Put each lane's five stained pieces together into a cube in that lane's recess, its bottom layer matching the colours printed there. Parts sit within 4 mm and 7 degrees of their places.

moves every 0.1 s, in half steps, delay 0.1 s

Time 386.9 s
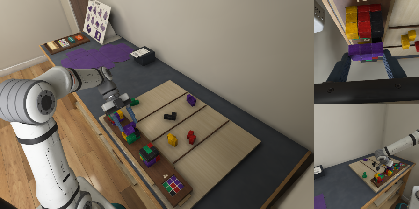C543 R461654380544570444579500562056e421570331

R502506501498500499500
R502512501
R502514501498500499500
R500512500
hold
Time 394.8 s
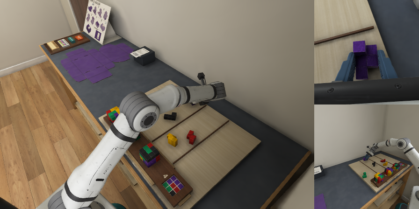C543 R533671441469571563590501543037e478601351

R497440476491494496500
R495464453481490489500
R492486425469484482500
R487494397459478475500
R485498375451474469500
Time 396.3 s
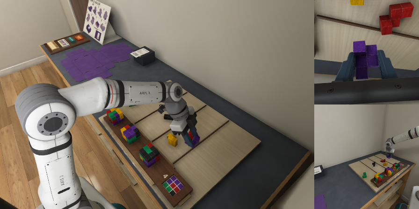C543 R524660357547585475548499588037e429568316

R489504430486484471500
R495520461492490483500
R498534477495494489500
R499542490
R499538497
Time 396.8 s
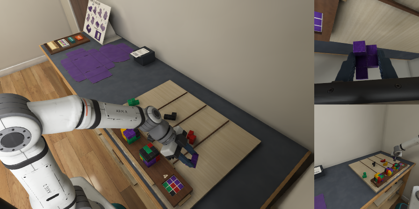C543 R522664343565571474537500593037e425567312

R500522500
hold
hold
hold
R502514501
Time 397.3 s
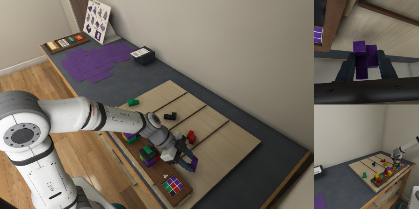C543 R522668343565571474537500593037e426567314

R502528501
R503530499
R500520500502500501510
R500510500
hold
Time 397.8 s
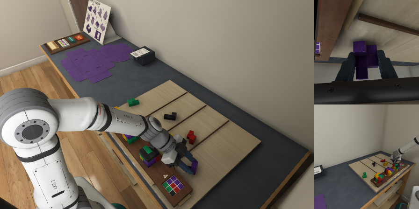C543 R523674343565572474537499593037e430568316

hold
hold
hold
R491490503
R481480507
R473470511
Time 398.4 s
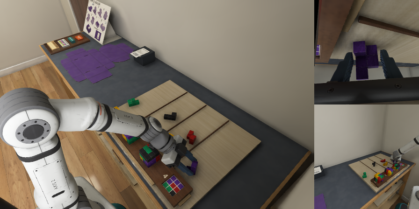C543 R521673343565572474537499593047e428567315

R472470513500504500481
R485476512500514500500
R501486510500526500500
R514490512501544498500
R518486517502560497500
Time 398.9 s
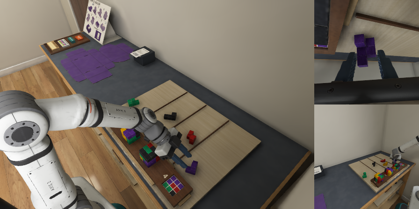C543 R518667346561571466550499587029e429568318

R521484519502574497500
R523484520502582497500
R523484520502586497500
R521482519502588497500
R519482518502588501500
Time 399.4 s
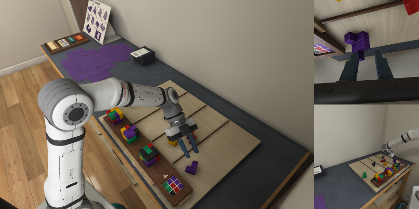C543 R524663351527571435594495534028e450576336

R519484518501584503500
R519486515499572504500
R516488513500558507500
R509490508500540507500
R507494504499524504500
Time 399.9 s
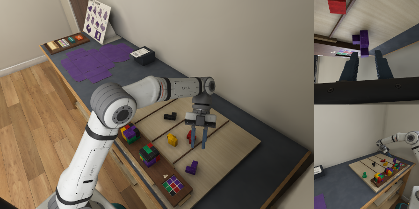C543 R528659356479571433595499469028e469589343

R502496501499512502500
hold
R500500500
hold
R499502497
R496516485
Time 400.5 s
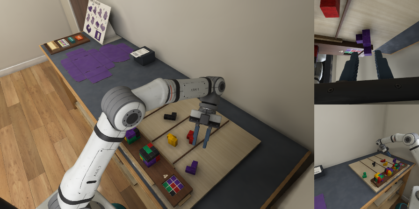C543 R529659356473570434592500462028e471590343

R488530471
R483542460
R483546457
R485542461
R488534468
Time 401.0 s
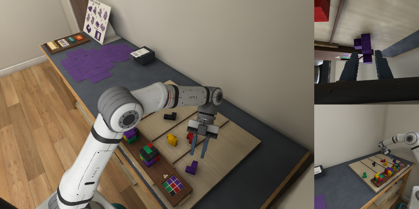C543 R525668347473570434592500462028e469588339

R491524474
R493518481
hold
R498502499
hold
